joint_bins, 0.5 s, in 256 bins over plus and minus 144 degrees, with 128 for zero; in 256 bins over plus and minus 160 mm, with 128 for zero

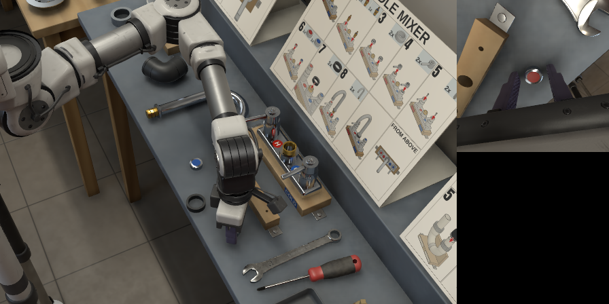R joints -19 91 95 123 92 86 116, 543 -270 16, 0 1 -100, -64 -77 -1, 42. Torso joints 606. Base. Camera 214 -896 1108, 29 57 -77, 90 -45 0

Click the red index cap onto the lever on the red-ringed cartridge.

128 128 128 128 128 128 128 5 128 128 128 128
